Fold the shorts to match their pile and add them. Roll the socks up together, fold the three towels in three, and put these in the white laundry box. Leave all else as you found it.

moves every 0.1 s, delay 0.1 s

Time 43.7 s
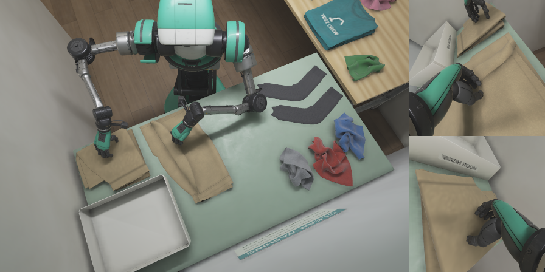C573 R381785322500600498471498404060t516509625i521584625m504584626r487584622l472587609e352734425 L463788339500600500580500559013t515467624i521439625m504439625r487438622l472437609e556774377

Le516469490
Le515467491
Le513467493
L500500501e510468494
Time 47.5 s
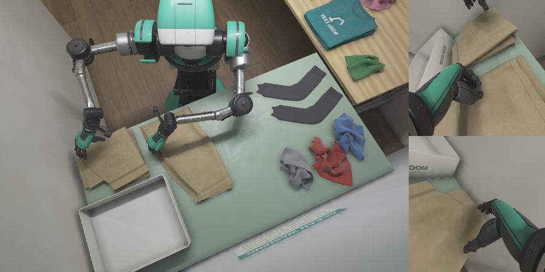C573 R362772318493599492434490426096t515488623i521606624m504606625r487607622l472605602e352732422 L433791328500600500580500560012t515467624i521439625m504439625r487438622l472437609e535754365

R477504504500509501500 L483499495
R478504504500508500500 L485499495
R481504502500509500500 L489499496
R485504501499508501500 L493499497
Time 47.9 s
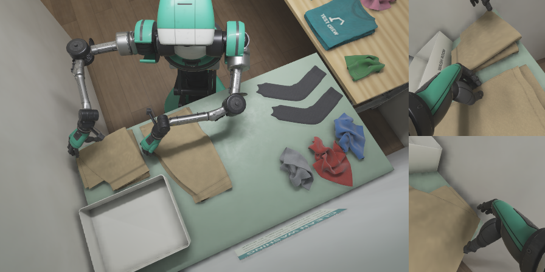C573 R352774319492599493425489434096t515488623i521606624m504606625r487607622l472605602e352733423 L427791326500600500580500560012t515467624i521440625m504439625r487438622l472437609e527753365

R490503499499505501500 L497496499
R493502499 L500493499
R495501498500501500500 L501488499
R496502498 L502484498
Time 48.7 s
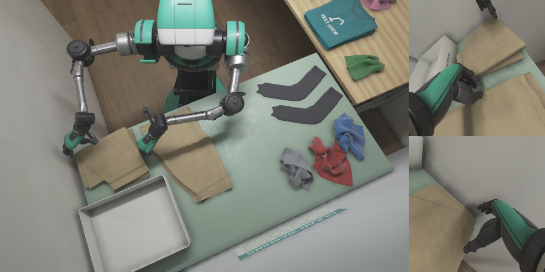C573 R346776319491599493420488441096t515488623i521606624m504606625r487607622l472605602e352733422 L426782324500600500580500560012t515467624i521440625m504439625r487438622l472437609e525749364

hold
hold
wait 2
L501500501
R500499501
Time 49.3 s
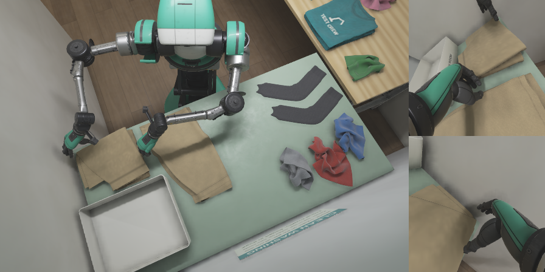C573 R346776319491599493420488441096t515488623i521606624m504606625r487607622l472605602e352733422 L426781324500600500580500560012t515467624i521440625m504439625r487438622l472437609e525748364

L501499501
L501499501
R500499500
hold
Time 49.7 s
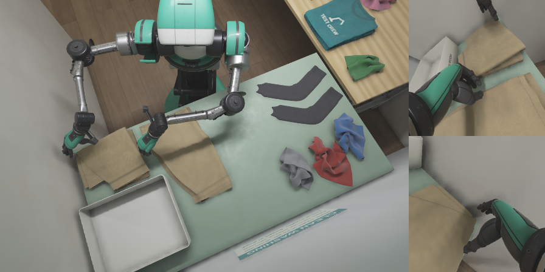C573 R346776319491599493420488441096t515488623i521606624m504606625r487607622l472605602e352733422 L426781324500600500580500560012t515467624i521440625m504439625r487438622l472437609e525748364

Rt504502501i500502499
Rt528517502i501506497m500507499r500503499
Rt554548492i503523487m500521496r499512496l498503498
Rt555576473i504532480m500531490r498520491l495507495
Rt523588456i504530477m501530485r496531480l491514488
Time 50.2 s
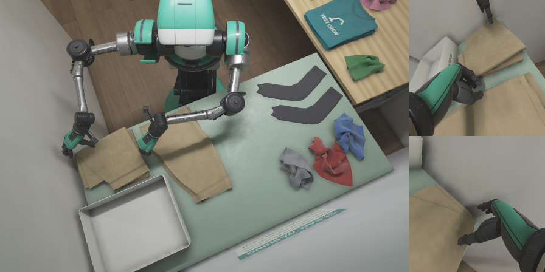C573 R346776319491599493420488441096t533497625i522607624m504611625r487609621l472605602e352733422 L426781324500600500580500560012t515467624i521440625m504439625r487438622l472437609e526748364

Rt490570460i503516486m501524483l491515486
Ri502507493l493511489
Rt486513494i501504496m500504497r499503497l496505494
Rt495499505i501497502m500487506r499497503
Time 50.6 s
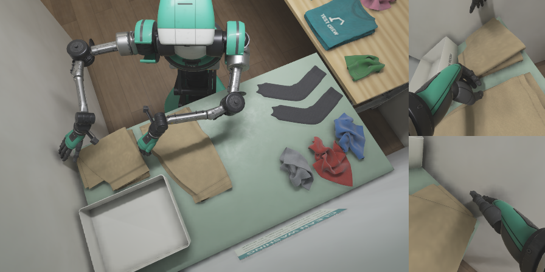C573 R347777319491599493420489441027t565598577i526638604m504642613r484638604l462618591e352733422 L426781324500600500580500560012t515467624i521440625m504439625r487438622l472437609e526748364

Rt491491512i502488510m500431510r502456518l501483510
Rt484485515i503480515m501401475r505411499l510441510
Rt477483513i502478514m501422444r507409454l516421479
Rt481489506m501468448r504448438l513443453
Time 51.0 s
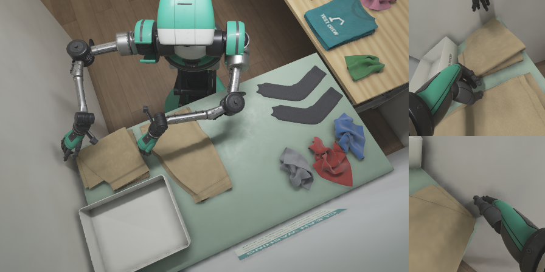C573 R346776319491599493420488441000t552592589i529627612m504571620r486589621l465594604e352733422 L426781324500600500580500560012t515467624i521440625m504439625r487438622l472437609e525748364

Rt489495502i499490504l508480457
Rt497497501m500500493r500501487l503499483
Rt500498499m500501495r500501497l501501495
R499501500t500498499l501501497
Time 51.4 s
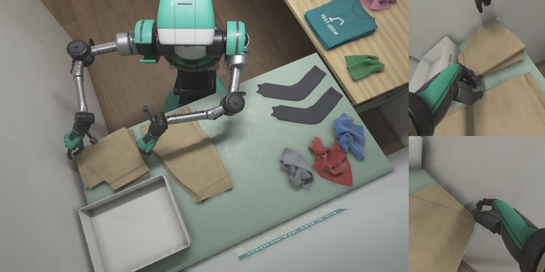C573 R346776319491599493420488441000t533581595i529610621m505539568r490537560l478537557e352733422 L426781324500600500580500560012t515467624i521440625m504439625r487438622l472437609e526748364

R497505499t500498500l500500498
R495509498l500500499
R495510497t499499501
R495509497t499499500
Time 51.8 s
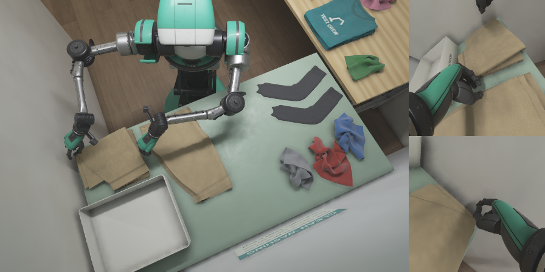C573 R345778318491599493420488441000t534579594i528610621m505540564r490538559l478537555e352733422 L426781324500600500580500560012t515467624i521440625m504439625r487438622l472437609e526748364

R496509498
R496509499
R497508499
R498508499
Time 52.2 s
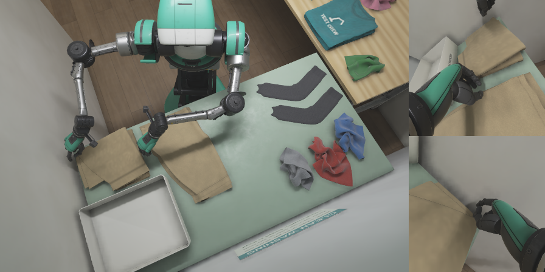C573 R343782317491599493420488441000t533578594i528610621m505540564r490538559l478538555e352734421 L426781324500600500580500560012t515467624i521440625m504439625r487438622l472437609e526748364

R498507499
R498507500
R499507500
R499506500
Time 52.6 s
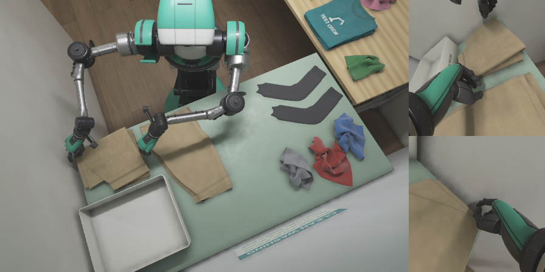C573 R342785317491599493420488441000t533578594i528610621m505540564r490538559l478538555e353734421 L426781324500600500580500560012t515467624i521440625m504439625r487438622l472437609e526748364

hold
hold
hold
R500501501
R500503501
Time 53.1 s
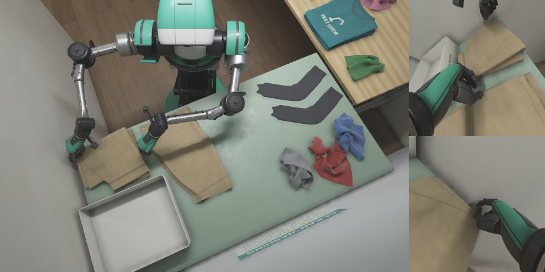C573 R342787317491599493420488441000t533578594i528610621m505540564r490538559l478538555e353735420 L426781324500600500580500560012t515467624i521440625m504439625r487438622l472437609e526748364

R500504500e500497499
R501504500
R501504500
R501505501
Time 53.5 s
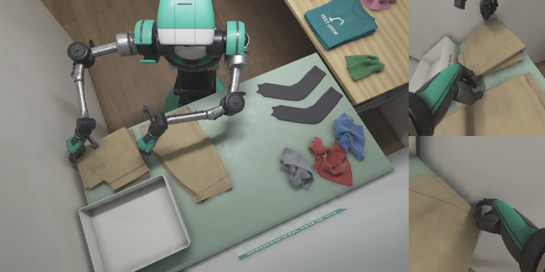C573 R342788317491599493420488441000t533578594i528610621m505540564r490538559l478538555e353734420 L426781324500600500580500560012t515467624i521440625m504439625r487438622l472437609e526748364

R500505500
R500505500i500499501
hold
R500502500i501497502
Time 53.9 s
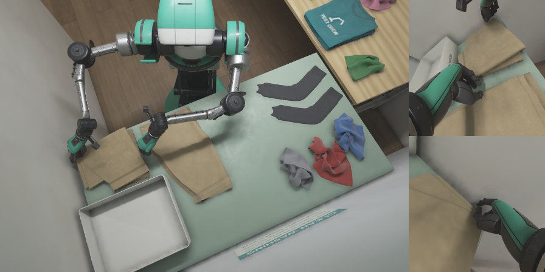C573 R342790317490599492420488441000t533578594i528612620m505540564r490538559l478538555e353734420 L426781324500600500580500560012t515467624i521440625m504439625r487438622l472437609e526748364

Ri501496502
hold
Ri500497501
R502500501
R504500502
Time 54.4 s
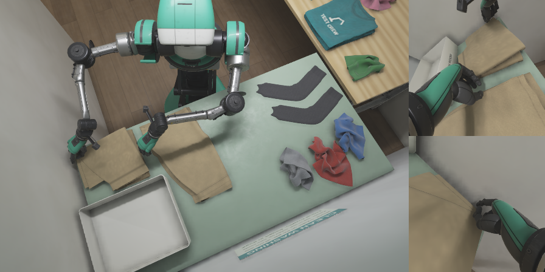C573 R342791317490599492420488441000t533578594i529612621m505540564r490538559l478538555e353734420 L426781324500600500580500560012t515467624i521440625m504439625r487438622l472437609e526748364

R505500503i500496501
R505500503i500495502
R505500503i500494502
R505500503
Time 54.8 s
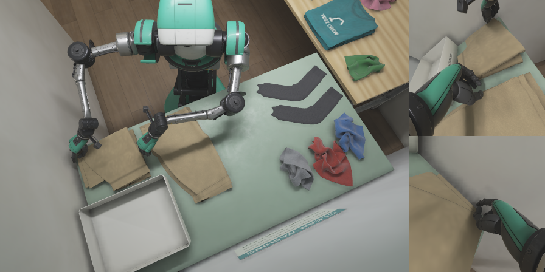C573 R343791318490599492420488441000t533578594i529612621m505540564r490538559l478538555e352734421 L426781324500600500580500560012t515467624i521440625m504439625r487438622l472437609e526748364

R504500504i501494502
R504500504
R504500504
R504500504
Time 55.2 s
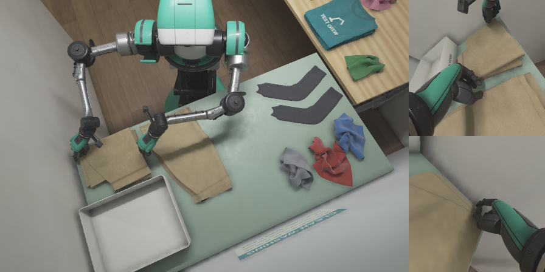C573 R345791319490599492420488441000t533578594i529609621m505540564r490538559l478538555e352735422 L426781324500600500580500560012t515467624i521440625m504439625r487438622l472437609e526748364

R503500505
R503500506
R503500506
R503500506
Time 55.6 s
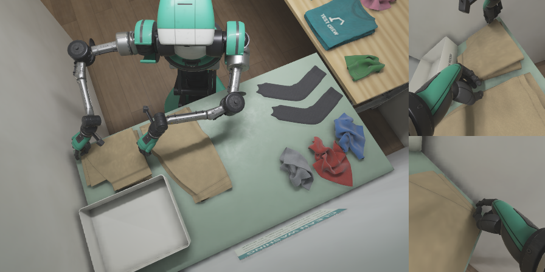C573 R346791321490599492420488441000t533578594i529609622m505540564r490538559l478538555e352735423 L426781324500600500580500560012t515467624i521440625m504439625r487438622l472437609e526748364

R503500506i499497501
R503500507
hold
Ri499498501
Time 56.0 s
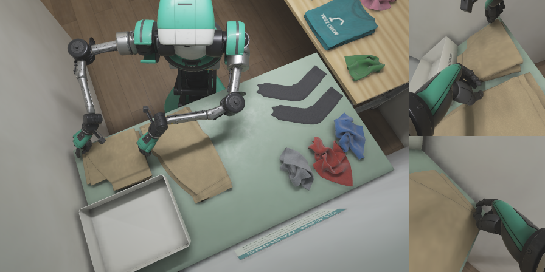C573 R347791323490599492420488441000t533578594i529609622m505540564r490538559l478538555e351736426 L426781324500600500580500560012t515467624i521440625m504439625r487438622l472437609e526748364

hold
Ri499498500
hold
Ri500499500
R500499500i500498501
R499496500i500499501
R498493499
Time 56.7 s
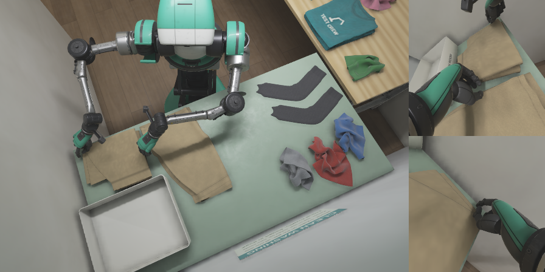C573 R347791324491599493420488441000t533578594i529608622m505540564r490538559l478538555e351736426 L426781324500600500580500560012t515467624i521440625m504439625r487438622l472437609e526748364

R498491499
R500490499i500502499
R500489499
R502488499500498500500
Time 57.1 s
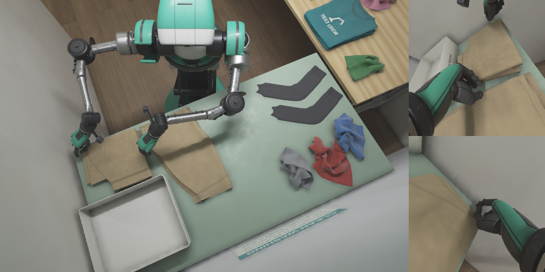C573 R347787323491599493420488441000t533578594i529609622m505540564r490538559l478538555e351735426 L426781324500600500580500560012t515467624i521440625m504439625r487438622l472437609e526748364

R503486500500495500500
R507485501501492500500
R511483502501491500500
R515482503501491499500
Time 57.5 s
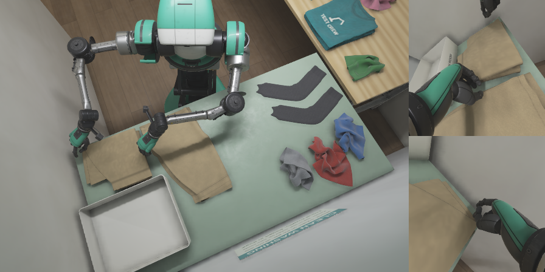C573 R349782323491599493425489435000t533578594i529610621m505540564r490538559l478538555e351735427 L426781324500600500580500560012t515467624i521440625m504439625r487438622l472437609e526748364

R518480503500491499500
R521478504500491499500
R523477505500491499500
R519482504501493500500
